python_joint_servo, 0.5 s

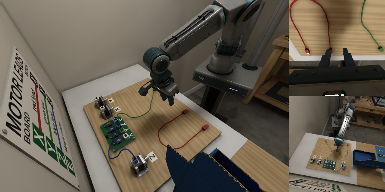R joints -12 46 -34 76 25 82 -14, 603 -57 984, -28 9 -96, -18 -98 -4, 34. Torso joints 524. Base. Camera 977 163 1397, -53 -52 -67, -66 75 -5
arm.servo_j([-0.217, 0.811, -0.593, 1.327, 0.432, 1.434, -0.239])
arm.gripper.move(0.034)
torso.move(0.524)
base.move(0.000, 0.000, 0.000)

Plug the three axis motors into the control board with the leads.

arm.servo_j([-0.212, 0.942, -0.541, 1.256, 0.396, 1.760, -0.143])
